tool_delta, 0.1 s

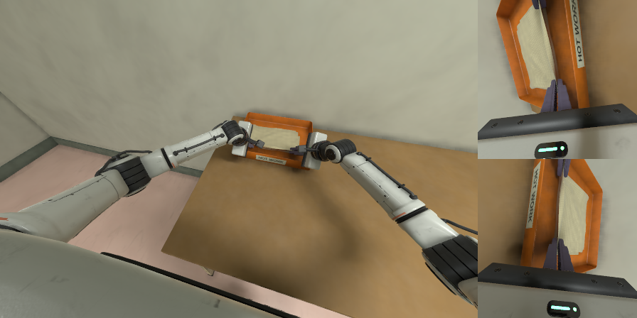R 245 509 509, -20 69 69, 22 -66 72, 4. L 58 509 551, 31 74 59, -22 66 -72, 4. Base. Head 15 48. Camera 1343, 0 74 67, 100 0 0

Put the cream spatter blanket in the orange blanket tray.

R500500499495500498513 L499500500505499501513 B500500500 E499500
